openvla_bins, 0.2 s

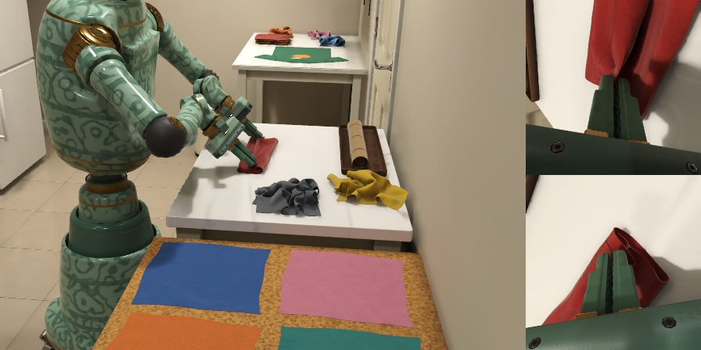R -32 -39 1659, 73 65 20, -55 73 -41, 3. L -17 -122 1864, 73 65 21, -67 63 39, 3. Base. Camera 1461, 2 -92 -38

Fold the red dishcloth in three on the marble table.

130 126 126 128 128 129 13 128 128 128 128 128 128 12 128 128 128
